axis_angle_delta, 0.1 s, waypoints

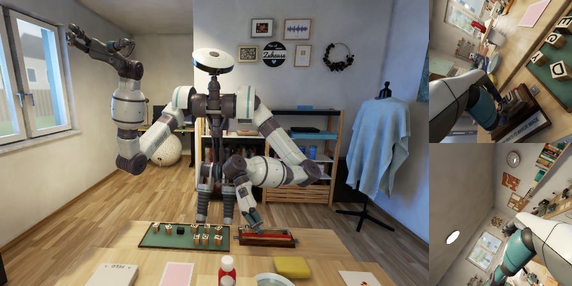R 705 -222 710, 75 64 16, 63 -77 12, 119, tips 21 -14 152, 30 130 154, 6 130 155. L 573 286 43, -4 48 -87, -98 -18 -5, 18, tips 22 -31 153, 23 -84 155, 9 -56 80. Base. Camera 1339 273 546, -95 -20 -22, -21 98 1

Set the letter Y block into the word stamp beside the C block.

right position: 0.0 0.0 0.0; thumb: 0.0 0.0 0.0; index: 0.0 0.0 0.0; middle: 0.0 0.0 0.0
left position: 0.0 0.0 0.2; rotation: 0.63 0.38 -0.68 0.8; gripper: 1.9; thumb: 0.0 0.1 0.0; index: -0.1 0.0 0.0; middle: 0.0 0.1 0.7
base: 0.0 0.0 0.0
